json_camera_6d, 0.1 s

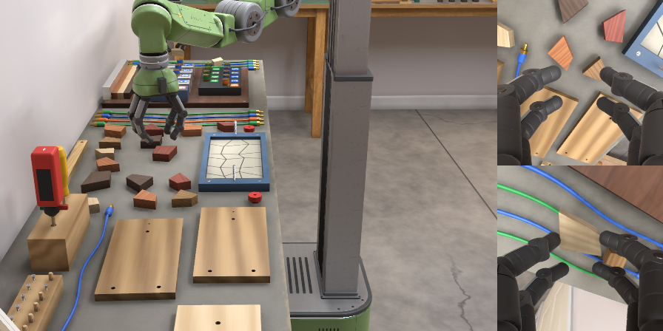R -285 -454 2550, -4 92 39, -87 16 -46, 38, tips 18 -27 147, 18 27 147, -18 21 146, -18 -21 146. L -197 -71 1457, 0 92 40, 88 -19 43, 39, tips 18 27 147, 18 -27 147, -18 -27 147, -18 27 147. Base. Camera 679, 0 -92 -40
{"right": {"position": [-0.285, -0.454, 2.550], "rotation": [0.489, 0.363, -0.793, -0.871, 0.162, -0.463], "gripper": 0.038, "thumb": [0.018, -0.027, 0.147], "index": [0.018, 0.027, 0.147], "middle": [-0.018, 0.021, 0.146], "ring": [-0.018, -0.021, 0.146]}, "left": {"position": [-0.197, -0.071, 1.457], "rotation": [-0.469, -0.348, 0.812, 0.883, -0.187, 0.429], "gripper": 0.039, "thumb": [0.018, 0.027, 0.147], "index": [0.018, -0.027, 0.147], "middle": [-0.018, -0.027, 0.147], "ring": [-0.018, 0.027, 0.147]}, "base": [0.000, 0.000, 0.000]}

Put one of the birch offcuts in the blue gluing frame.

{"right": {"position": [-0.284, -0.458, 2.497], "rotation": [0.673, 0.310, -0.672, -0.739, 0.236, -0.631], "gripper": 0.023, "thumb": [0.018, -0.024, 0.146], "index": [0.018, 0.022, 0.146], "middle": [-0.018, 0.023, 0.146], "ring": [-0.018, -0.022, 0.146]}, "left": {"position": [-0.197, -0.071, 1.457], "rotation": [-0.469, -0.349, 0.811, 0.883, -0.188, 0.429], "gripper": 0.039, "thumb": [0.018, 0.027, 0.147], "index": [0.018, -0.028, 0.147], "middle": [-0.018, -0.028, 0.147], "ring": [-0.018, 0.028, 0.147]}, "base": [0.000, 0.000, 0.000]}
